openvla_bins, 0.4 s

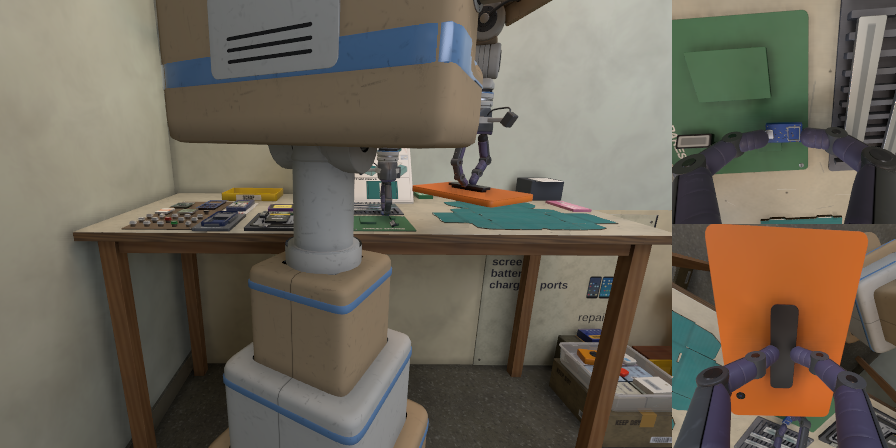R 289 -95 740, -1 97 25, -87 12 -48, 10, tips 0 -13 144, 0 14 145. L 141 -29 975, -1 97 25, 2 -25 97, 28, tips 0 23 130, 0 -22 131. Base. Camera 1029, 1 -97 -25

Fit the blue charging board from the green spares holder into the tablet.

128 128 128 128 128 128 0 128 128 128 128 128 128 123 121 124 128 128 128 26 128 128 128 128 128 128 128 128 128
